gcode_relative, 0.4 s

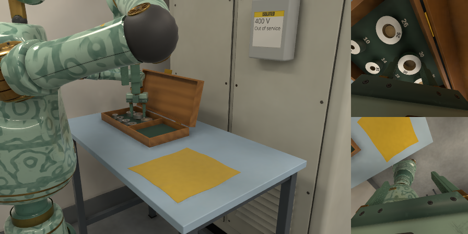R 308 -162 340, 0 0 -100, 0 -100 0, 110. L 501 538 33, 0 0 -100, 90 -44 0, 54. Base. Camera 139 -907 489, 35 88 -30, 93 -38 -1

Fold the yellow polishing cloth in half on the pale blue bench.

T1 G91 G1 X6.8 Y-0.4 Z-8.3 A0.0 B0.0 C-2.3 S97.0
T2 G91 G1 X-0.2 Y-1.8 Z5.0 A-0.1 B0.1 C0.0 S69.4
